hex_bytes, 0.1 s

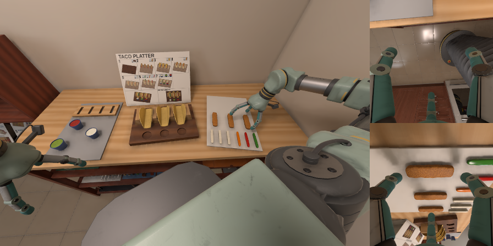R 322 497 454, -26 97 2, -58 -14 -80, 129, tips 0 -72 147, 63 36 147, -62 36 146. L -400 385 110, 0 100 0, 88 0 48, 142, tips 0 82 147, 71 -41 147, -71 -41 147. Base. Head -29 50. Camera 554, 0 77 64, 100 0 0

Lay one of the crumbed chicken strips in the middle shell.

8017F682B8067FB7EF14E8007F07FF8008008007F480B7FC800800800800800800000800800800800800800800800800800800800800800
